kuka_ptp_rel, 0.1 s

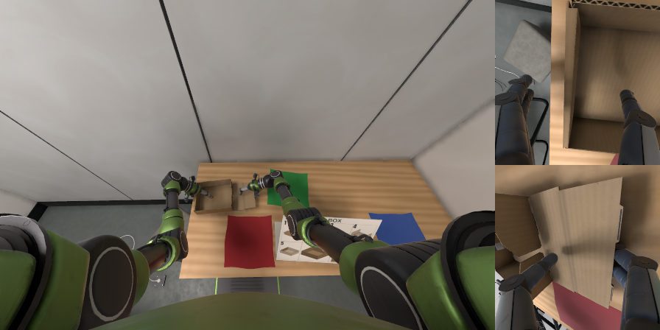R joints -7 22 40 71 -78 65, 526 3 35, -4 47 -88, 7 -88 -47, 59, tips 0 -39 145, 12 38 146, -12 38 146. L joints 20 12 67 40 -92 71, 503 291 43, 0 -4 -100, 7 -100 4, 126, tips 0 75 146, 12 -74 146, -12 -74 147. Torso joints 765. Base. Camera 105 0 979, 56 0 -83, -1 -100 0

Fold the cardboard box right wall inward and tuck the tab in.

R: PTP_REL {A1 0.01, A2 -0.05, A3 0.08, A4 -0.01, A5 -0.02, A6 0.02}
R: GRIP(59.7)
L: PTP_REL {A1 -0.18, A2 -0.07, A3 0.17, A4 -0.08, A5 0.04, A6 0.24}
